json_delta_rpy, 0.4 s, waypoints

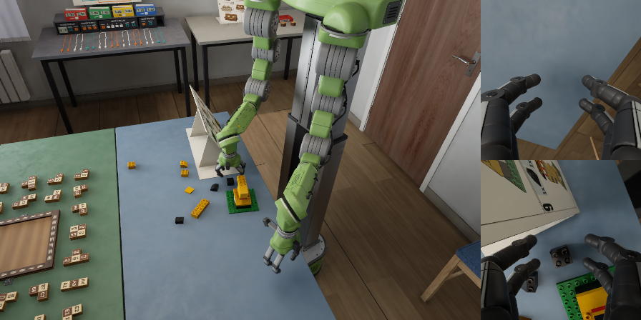R 281 -89 52, -18 -19 -97, -74 67 0, 62, tips 19 -39 147, 18 39 147, -18 39 147, -18 -38 147. L 403 417 120, 0 0 -100, -99 -16 0, 53, tips 19 35 146, 18 -35 146, -18 -34 146, -18 35 147. Base. Camera 876 850 1074, -43 -63 -65, -84 55 2

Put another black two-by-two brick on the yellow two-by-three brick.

{"right": {"position": {"x": -0.5, "y": 0.0, "z": -7.6}, "rotation": {"roll": 0.0, "pitch": -0.1, "yaw": 0.0}, "grip": 0.42, "thumb": {"thumb_x": 0.0, "thumb_y": 7.0, "thumb_z": 0.0}, "index": {"index_x": 0.0, "index_y": -7.0, "index_z": 0.0}, "middle": {"middle_x": 0.0, "middle_y": -7.0, "middle_z": 0.0}, "ring": {"ring_x": 0.0, "ring_y": 7.0, "ring_z": 0.0}}, "left": {"position": {"x": -0.5, "y": -0.2, "z": 0.2}, "grip": 0.43, "thumb": {"thumb_x": 0.0, "thumb_y": 0.5, "thumb_z": 0.0}, "index": {"index_x": 0.0, "index_y": 0.1, "index_z": 0.1}, "middle": {"middle_x": 0.0, "middle_y": -0.1, "middle_z": 0.0}, "ring": {"ring_x": 0.0, "ring_y": -0.5, "ring_z": 0.1}}, "base": {"forward": 0.1, "left": -0.1, "turn_left": 0.0}}
